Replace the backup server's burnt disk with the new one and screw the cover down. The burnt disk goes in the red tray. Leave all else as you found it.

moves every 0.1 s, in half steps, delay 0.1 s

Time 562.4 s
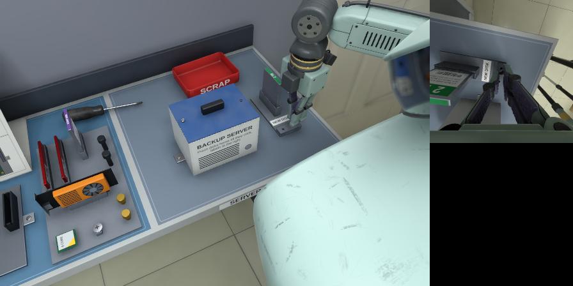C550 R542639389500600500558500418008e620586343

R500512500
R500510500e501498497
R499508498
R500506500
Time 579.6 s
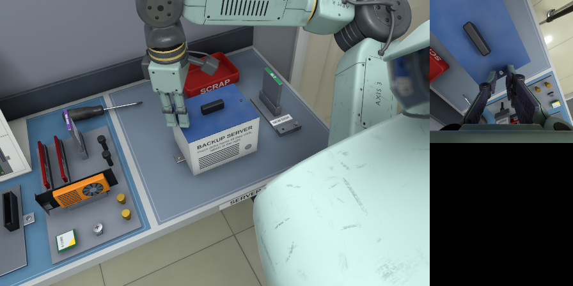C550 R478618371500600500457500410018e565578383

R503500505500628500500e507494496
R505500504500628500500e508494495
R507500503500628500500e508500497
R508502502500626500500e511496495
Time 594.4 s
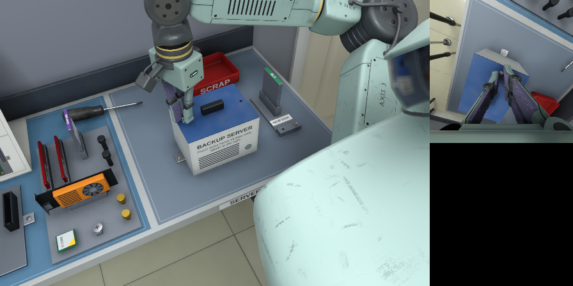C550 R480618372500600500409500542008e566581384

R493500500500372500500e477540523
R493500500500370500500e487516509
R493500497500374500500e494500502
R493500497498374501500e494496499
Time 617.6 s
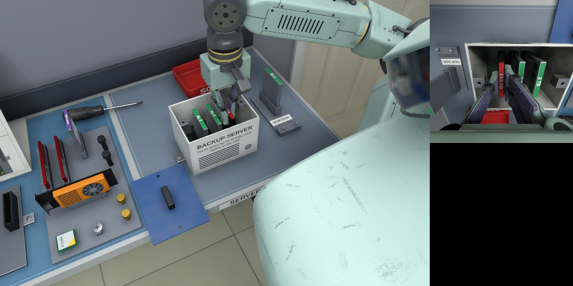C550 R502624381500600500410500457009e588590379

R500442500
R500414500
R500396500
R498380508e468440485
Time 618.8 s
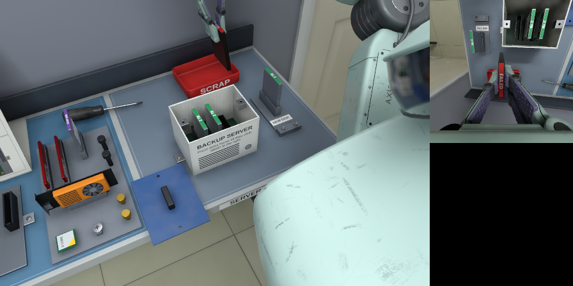C550 R496597418518598508412519456009e562568378

R490576609517496475500e440528530
R492572594515496476500e447528525
R494560575513498480500
R496544555510498486500
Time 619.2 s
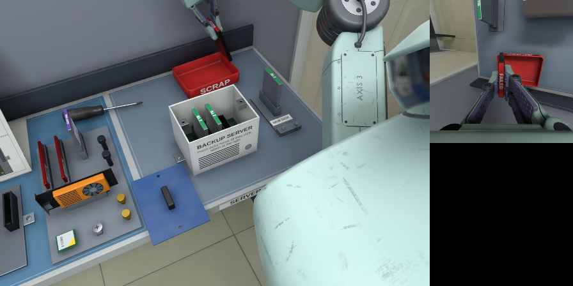C550 R495610437534593516418537457009e551574383

R498534540508498490500
R500520522
hold
hold
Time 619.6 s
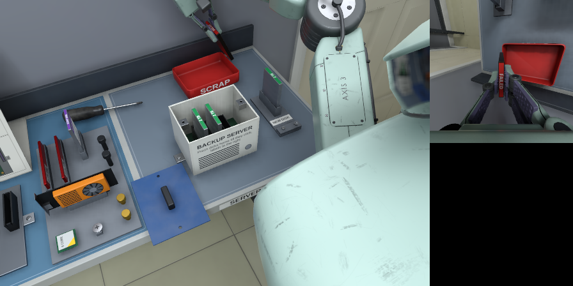C550 R495615442537591520420542458009e548576385

R500500500
R498504501
R500516500
R499530498
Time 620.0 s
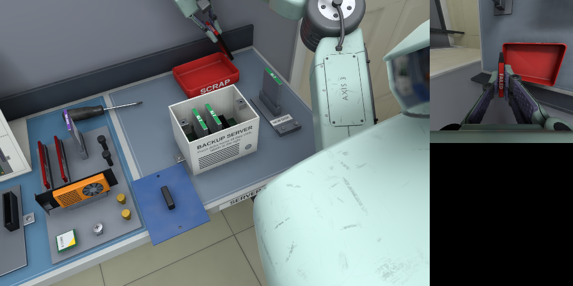C550 R494615443537591520420542458009e548577385

R498544497
R496548498e509514506
R498542497
R499532498
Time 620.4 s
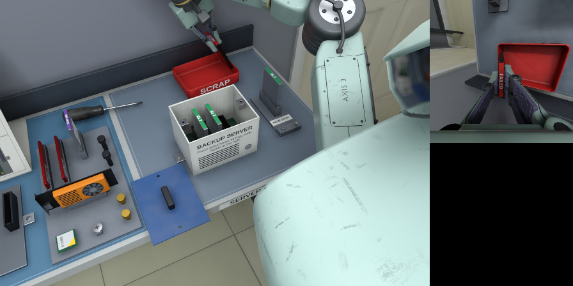C550 R494625442537591520420542458009e550580386

R499524498
R499520498
R499510498
R500502500500500500523
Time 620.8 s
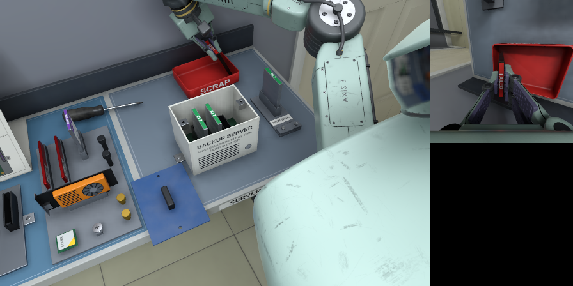C550 R494629442537591520420542458009e550582387

hold
hold
hold
R496500498
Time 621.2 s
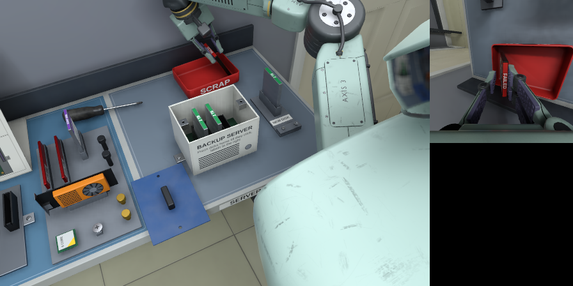C550 R494629442537591520420542458032e550582387

R482506490
R467512483
R461520480
R464524481
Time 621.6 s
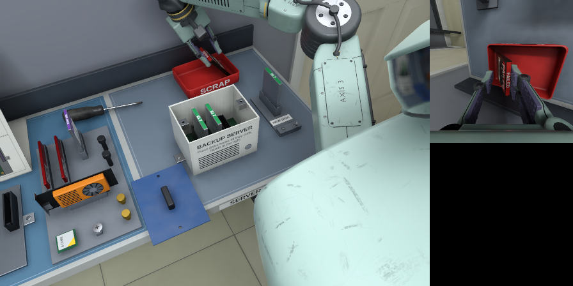C550 R488631439537591520420542458032e547583388

R469530482e481508503
R473536484
R479534490
R486532493
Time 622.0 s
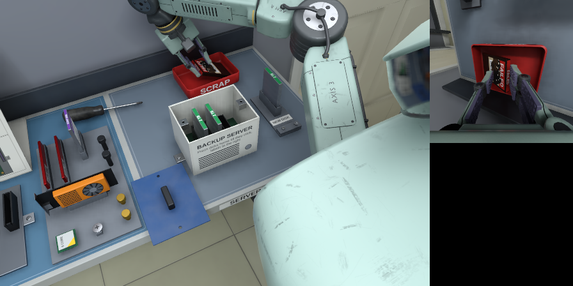C550 R483637436538591520420542458032e543586389

R492524496
R495520496
R492512496
R491504497
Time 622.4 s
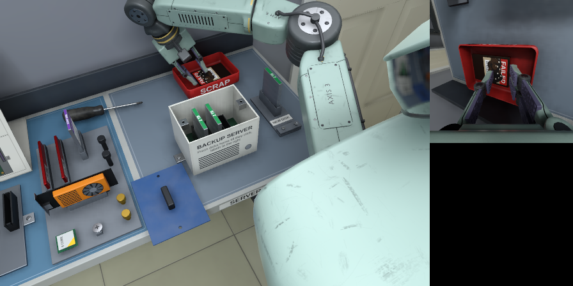C550 R481642435538591520420542458032e542588390

hold
R497498499
hold
hold
R500482500498500501494
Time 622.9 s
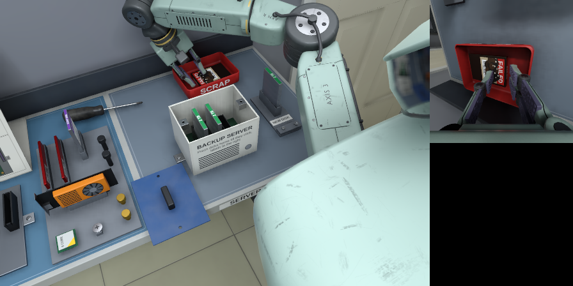C550 R480642435537591520420542458032e542588390

R500462500498500504500
R503438498497500507500e508470487
R514426496497500509500e519462485
R542422491493500514500e554464484
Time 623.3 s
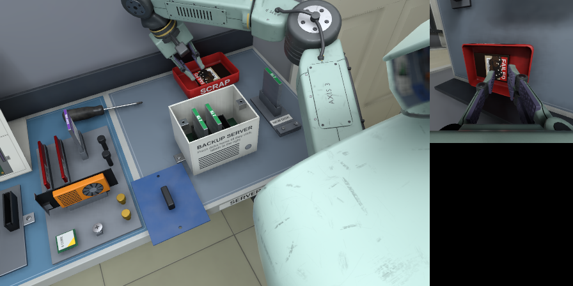C550 R481633434535592518418539457026e543583388

R575428487490502518500e593470482
R602444481488502522500e622480478
R612458477488502522500e629492470
R616466476488504522500e629502463
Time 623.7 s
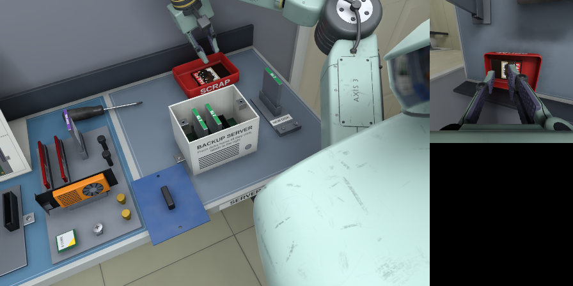C550 R496620431522597512414525456026e566579383

R617470474487504520500e623508458
R610476456487504520500e618516454
R600486437488502518500e612518445
R573496426492502513500
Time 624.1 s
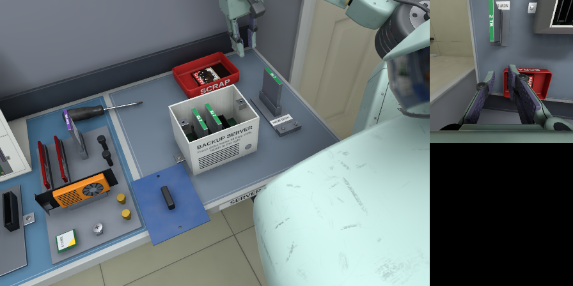C550 R519614424507600504410508456026e590581373

R549504425494502509500
R530508437494502506500
R523508454495502503500
R512504475
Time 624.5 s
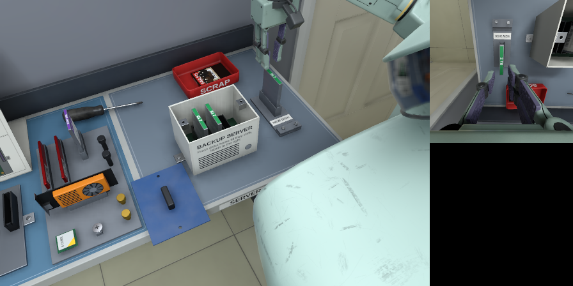C550 R529614410500600501410501457026e602585366

R505502489
hold
hold
R500518500e503502498
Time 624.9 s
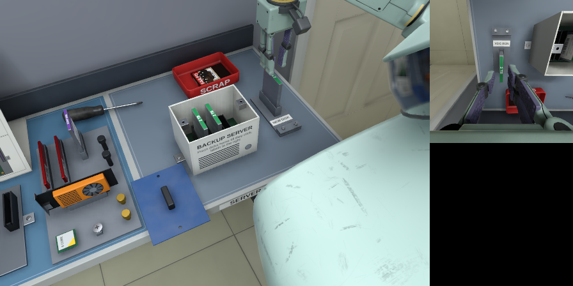C550 R530615408500600500409500458026e603585365

R500536500498500501500e509512499
R500548500e510520501
R500548500
R500540500
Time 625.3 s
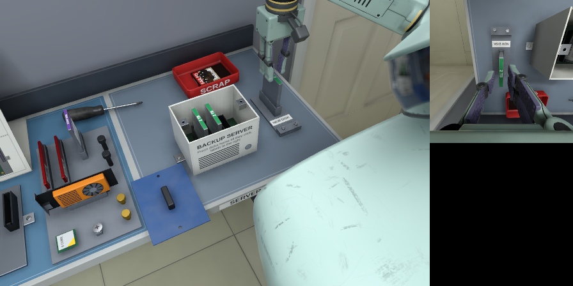C550 R530623408500600500409500458026e605588365

R500530500
R500516500
hold
R500500500
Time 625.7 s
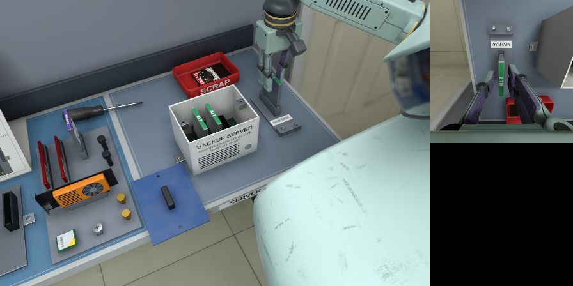C550 R530627408500600500409500458026e606591365

hold
R500500500500500500474
hold
hold
hold
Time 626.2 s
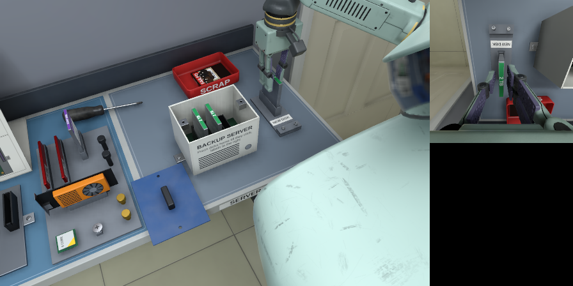C550 R530627408500600500409500458016e606591365

hold
hold
hold
hold
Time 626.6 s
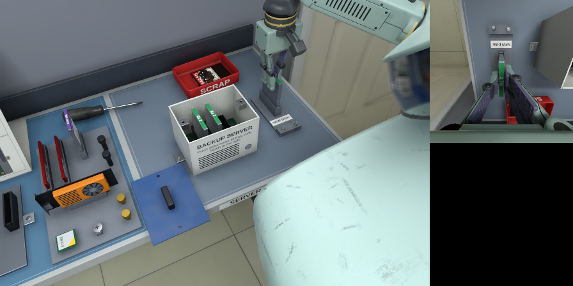C550 R530627408500600500409500458009e606591365

R500498500
R500486500
R500472500
R500452500
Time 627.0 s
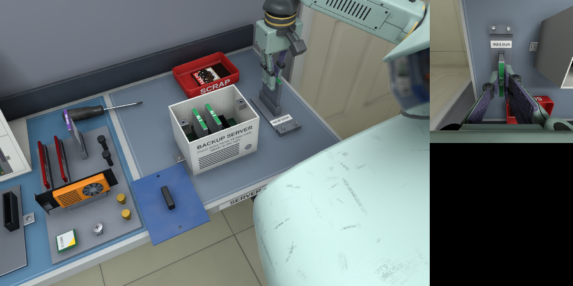C550 R530624408500600500409500458009e605590365

R500436500e484466498
R500412500e480452494
R499394498e472444494
R489386490e463440495
